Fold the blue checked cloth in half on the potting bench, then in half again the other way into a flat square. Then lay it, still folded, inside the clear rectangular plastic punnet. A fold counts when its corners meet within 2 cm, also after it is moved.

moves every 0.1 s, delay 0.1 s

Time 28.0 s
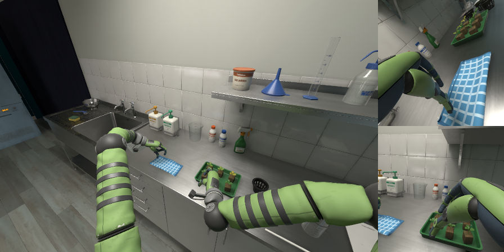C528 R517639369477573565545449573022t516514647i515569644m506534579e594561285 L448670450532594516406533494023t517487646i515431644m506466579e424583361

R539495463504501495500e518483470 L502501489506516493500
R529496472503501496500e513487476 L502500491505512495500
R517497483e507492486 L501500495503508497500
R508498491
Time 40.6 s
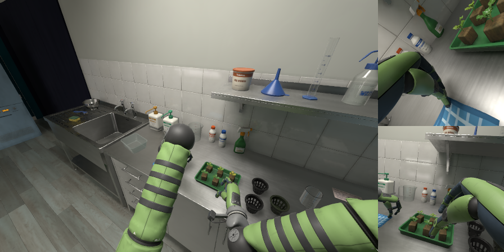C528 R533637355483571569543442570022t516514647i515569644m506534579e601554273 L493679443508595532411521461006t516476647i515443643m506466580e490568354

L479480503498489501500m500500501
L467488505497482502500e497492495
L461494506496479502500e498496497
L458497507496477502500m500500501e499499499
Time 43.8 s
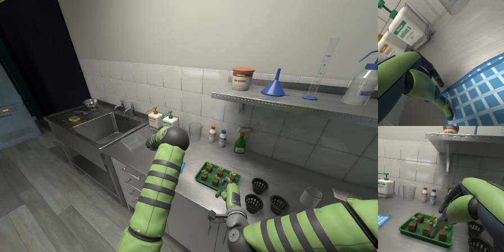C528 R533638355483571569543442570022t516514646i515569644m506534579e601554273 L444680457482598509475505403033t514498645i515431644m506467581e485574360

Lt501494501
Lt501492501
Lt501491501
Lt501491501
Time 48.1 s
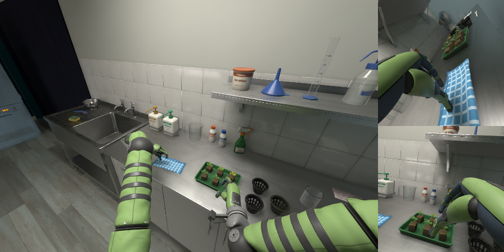C528 R533637355483571569543442570022t516514646i515569644m506534580e601554273 L453672446544588515411541518021t517485647i515431644m506466581e447594372

L500512503
L500511500
L500510499
L500507498
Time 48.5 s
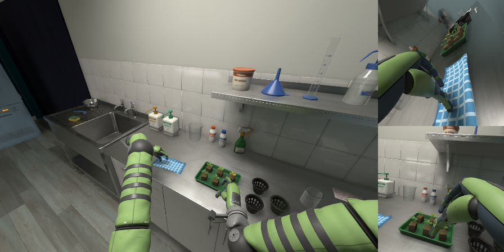C528 R533637355483571569543443570022t516514646i515569644m506534580e601554273 L452677448543589516410540518021t517485647i515431644m506466581e447598373

Lt498502500m500501500
Lt498504500
hold
L501503499t498505499
Lt498505499
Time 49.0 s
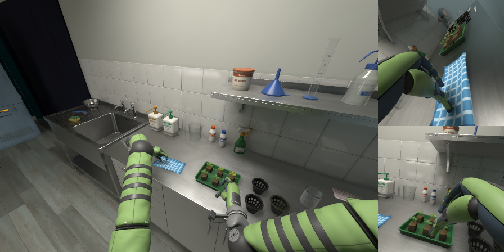C528 R533637355483571569543442570022t516514647i515569644m506534580e601554273 L452678448543589517410540518021t516485647i515431644m506466581e447598373

L499503497500498499500
L495503493500494499500t498506499
L491502488500488499500e506482495
L487502484500483500500m501500500
L485501481499479500500t500507499
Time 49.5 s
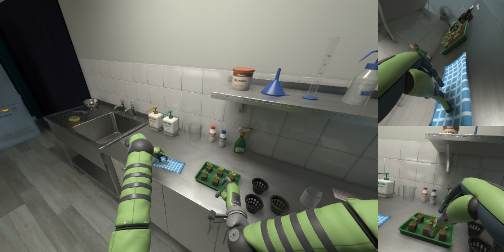C528 R533637355483571569543443570022t516514646i515569644m506534580e601554273 L451678447543588519410541513021t514485646i515431644m506466581e447595372

L485501479499477500500
L486502478499476500500
L488502477500476500500t500506499
L491502476499477500500t500506499
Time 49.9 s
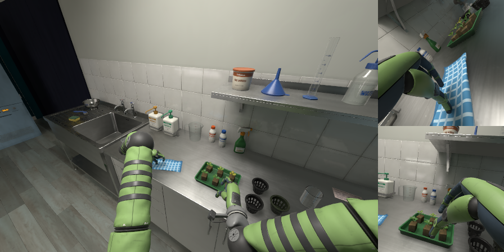C528 R533637355483571569543443570022t516514646i515569644m506534580e601554273 L446678442537588529409541490023t514487646i515431644m506466581e450583368

L495502475499477500500
L499502474499477500500t500506499
L503502473500476500500
L506502472500476499500
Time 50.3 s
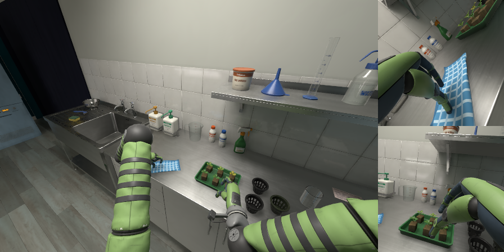C528 R533637355483571569543443570022t516514646i515569644m506534580e601554273 L443678435528588538415541467024t514487646i515431644m506466581e451572362

L508502473499476499500e511473481
L510502474499477499500e513476482
L511503474499477500500
L512503475500477500500
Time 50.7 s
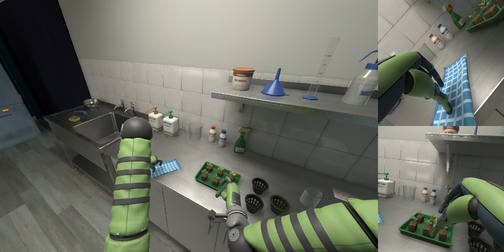C528 R533637355483571569543443570022t516514646i515569644m506534580e601554273 L445678428517588544427541445024t515488646i515431644m506466581e455562355

L513503476500476500500
L515503477499476500500t501504499
L517503478499476499500
L518502479499477499500
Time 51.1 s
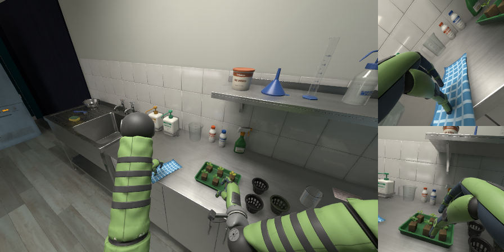C528 R533637355483571569543442570022t516514646i515569644m506534580e601554273 L448678421505588547444541428024t514488646i515431644m506466581e459555349

L518503480500477499500
L516503483500479500500e532495492
L513503486500483500500e531498494
L509503489500488500500e524500497
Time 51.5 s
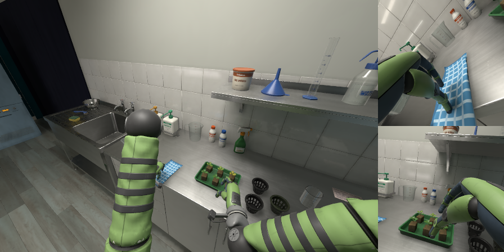C528 R533637355483571569543442570022t516514646i515569644m506534580e601554273 L453678415493588546465541416023t515487646i515431644m506466581e466550344

hold
Lt501506499
hold
Lt501507499
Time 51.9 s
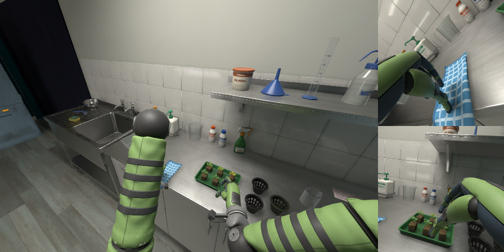C528 R533637355483571569543442570022t516514647i515569644m506534580e601554273 L454678413488588545473541413022t515486646i515431644m506466581e471550342

hold
L500501497
L499492495503501498500
L496484491506502496500t501507499
L493481487511504494500t500506499
L490484483514506492500t498500500
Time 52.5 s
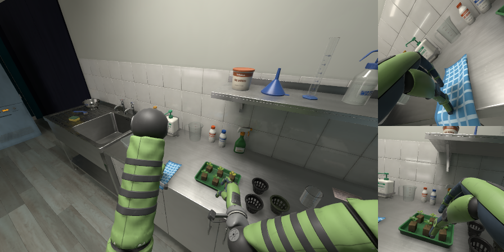C528 R533637355483571569543443570022t516514647i515569644m506534580e601554273 L454677412489588546473542413025t517489646i515431644m507466581e469549341

L488491480517507490500t498497500
L488498479519508489500
L488502478520509488500
L487504478520509488500t498499500
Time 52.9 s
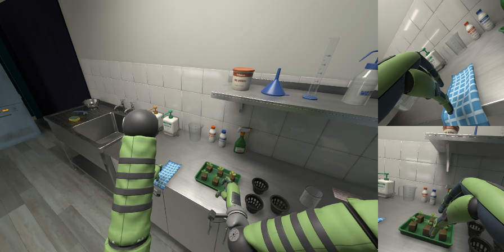C528 R533637355483571569543442570022t516514646i515569644m506534580e601554273 L452672408500580560472558423025t517489646i515431644m507466581e462552346

L487504478520509488500e465556543
L488505478519508488500e448553533
L489504481516507490500e429540515
L491503485513506491500e420527500
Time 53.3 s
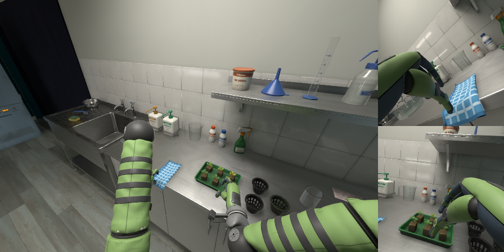C528 R533637355483571569543443570022t516514646i515569644m506534580e601554273 L448672401518561577475579443024t517488646i515431644m507466581e452570360

L493501488511505493500e421520489
L494501490511505494500e426520484
L494503489511505494500e429525481
L493505489512506493500e430531479
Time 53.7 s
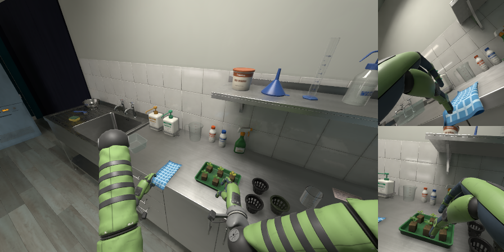C528 R533637355483571569543442570022t516514647i515569644m506534580e601554273 L446673397528548583480588456024t517488646i515431644m507466581e426578359

L493507488513506493500e433538478
L493516490515507491500e433554478
L494526491517508490500e435571477
L494535493519508489500e440583476
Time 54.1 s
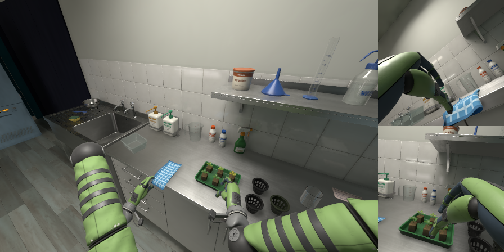C528 R533637355483571569543443570022t516514647i515569644m506534580e601554273 L445674394535535587484594469024t517488646i515431644m507466581e403590353

L495538494519508489500e450587474
L498534499517507490500e464578476
Re500500500 L503527505514506492500e478563482
L508516514e489543488
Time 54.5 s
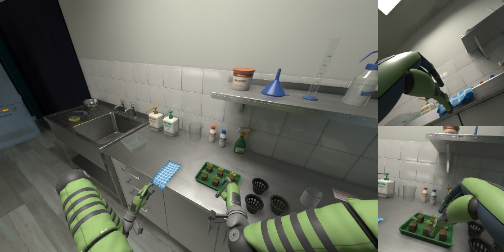C528 R533638355483571569543442570022t516514646i515569644m506534580e601554273 L444686392547508588496600493024t517488646i515431644m507466581e386618345

L512506520504502498500e493525491
L513499521e493512491
L512496518e492510489
L508496512e494505492
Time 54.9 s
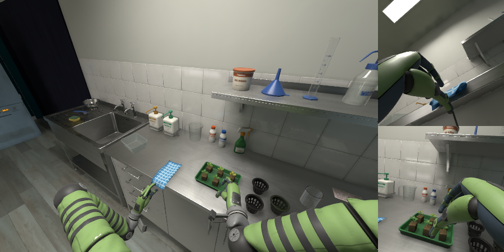C528 R533637355483571569543443570022t516514646i515569644m506534580e601554273 L447689398550500586500600500024t517488646i515431644m507466581e382629341

hold
hold
hold
hold
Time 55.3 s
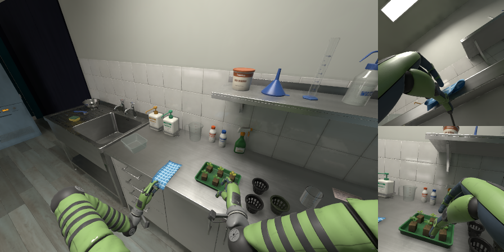C528 R533638355483571569543442570022t516514647i515569644m506534580e601554273 L449688402550500586500600500024t517488646i515431644m507466581e381631339

L500497498499500500500t498495500i499505500e497499496
L500497498499500501500e495497494
L500496498498499501500t498495500i500505500e494497492
L500496497498499502500t498495500i500505500m500501500
L500495497497500502500t498495500i500505500
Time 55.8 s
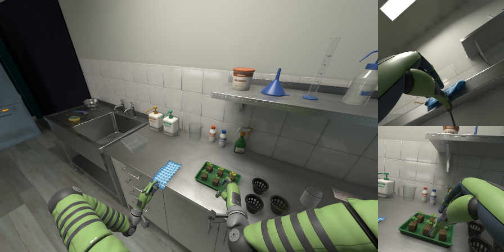C528 R533637355483571569543443570022t516514646i515569644m506534580e601554273 L449688401550501587499600499018t516484647i515436644m507466581e379630337

L500496498t498495500i500505500
L500496498497500501500t499495500i500505500
L500496498498499501500t499495500i500505500
L500496498497499502500t499495500i500506500
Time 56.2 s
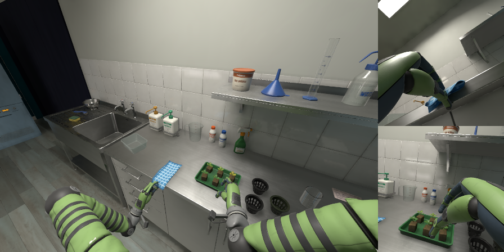C528 R533638355483571569543442570022t516514646i515569644m506534580e601554273 L449688401550505586497600496011t516480647i515442644m506466581e379628336

L500496498t499495500i500506500
L500496498498500502500i500506500
L500496498498500501500t499496500i500506500
L500496497497500501500t499496500i500506500
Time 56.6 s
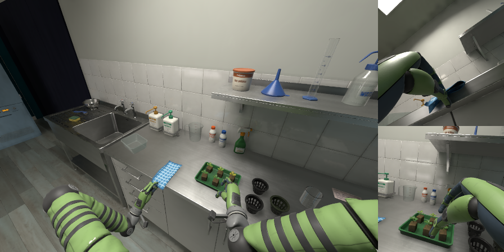C528 R533638355483571569543442570022t516514647i515569644m506534580e601554273 L449687401549508587496600493005t516477647i515448644m506466581e378625336

L500496497497500501500i500507499
L500496498497499502500t498496499i500507499
L500495498497499502500i501507499
L501491499495500503500
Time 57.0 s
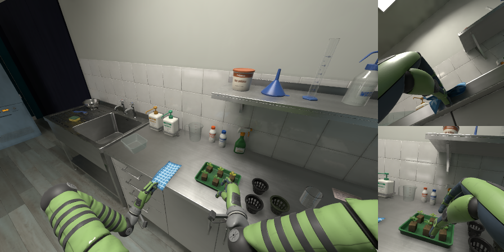C528 R533638355483571569543442570022t516514646i515569644m506534580e601554273 L448686400549512586494599489001t516475647i515454645m506466581e378622336

L501486499491500505500t499495499
L502478501487500508500t499499500
L503473502483500510500t500490500i502513494m500501498
L504472504481500511500t500480499i504521489m500500496
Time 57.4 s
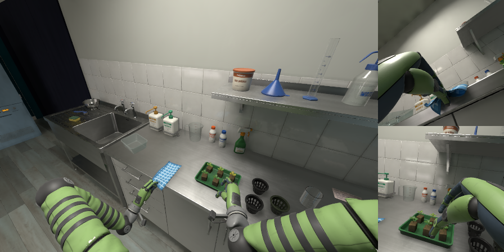C528 R533638355483571569543442570022t516514646i515569644m506534580e601554273 L449683401547522585489598481000t516474646i515456645m506466581e379612335

L505473506479500511500t501472497i505526485
L506475508479500512500m500500496
L506476510479500512500m500500496
L507477510480500512500
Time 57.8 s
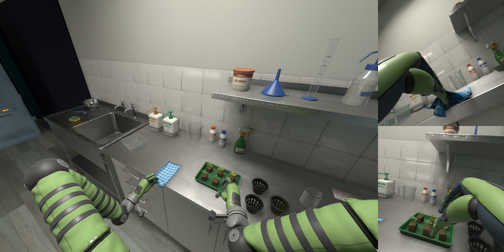C528 R533638355483571569543442570022t516514646i515569644m506534580e601554273 L450676402543547577477588459000t516473646i515457645m506465579e386586333

L507477510480500511500m501500496
L507478511480500511500
L508478512479500511500m500500496
L509480514479500512500
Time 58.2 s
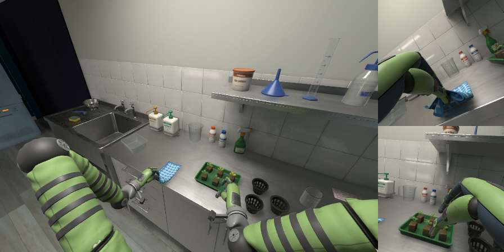C528 R533638355483571569543442570022t516514647i515569644m506534580e601554273 L451671405537566565467575442000t516472646i515457645m506464577e400563328

L510482517479500512500t501474497
L511484519480500512500m501500496
L512485520480500512500
L513486520480500511500t501474497
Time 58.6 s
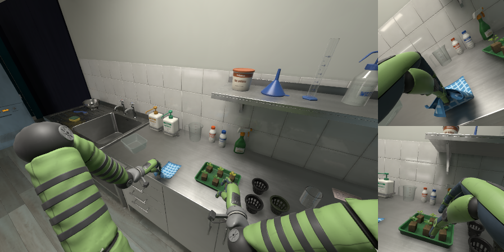C528 R533638355483571569543442570022t516514647i515569644m506534580e601554274 L454666410527584547459554427000t516472646i515457645m506464576e412549323

L513487519480500511500m500500496
L510489515483500509500
L506491512488499508500e498504501
L502494507493499505500e496505500
